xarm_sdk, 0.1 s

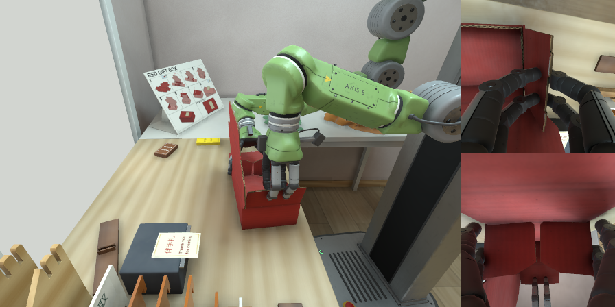R 515 -89 810, -1 79 -62, -100 0 1, 126, tips 18 -78 145, 18 78 145, -18 77 145, -18 -79 144. L 514 159 916, 2 10 -99, -1 99 10, 0, tips 18 10 147, 18 -4 144, -18 -4 144, -18 10 147. Base. Camera 662 552 1258, -10 -85 -51, -99 12 -1
right.set_servo_cartesian([515.0, -89.2, 810.0, 179.3, 51.8, -90.5])
right.set_gripper_position(850)
right.move_thumb(18.2, -77.7, 145.2)
right.move_index(18.4, 77.6, 144.6)
right.move_middle(-18.4, 77.4, 144.7)
right.move_ring(-18.4, -78.5, 144.1)
left.set_servo_cartesian([513.6, 159.2, 915.7, 174.1, 1.1, -179.6])
left.set_gripper_position(0)
left.move_thumb(18.2, 10.1, 147.2)
left.move_index(18.4, -3.9, 144.0)
left.move_middle(-18.4, -4.0, 144.2)
left.move_ring(-18.4, 10.1, 146.9)
base.move(0.0, 0.0, 0.0)

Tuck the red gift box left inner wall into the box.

right.set_servo_cartesian([516.0, -89.2, 809.3, 179.4, 51.8, -90.4])
right.move_thumb(18.2, -77.2, 145.4)
right.move_index(18.4, 77.2, 145.1)
right.move_middle(-18.4, 50.7, 151.9)
right.move_ring(-18.4, -50.9, 152.1)
left.set_servo_cartesian([513.9, 155.1, 903.9, 171.9, 0.3, -179.6])
left.set_gripper_position(1)
left.move_thumb(18.1, -4.1, 140.7)
left.move_index(18.4, 9.7, 138.5)
left.move_middle(-18.4, 8.8, 138.4)
left.move_ring(-18.4, -7.6, 138.4)
base.move(0.2, 0.1, 0.0)
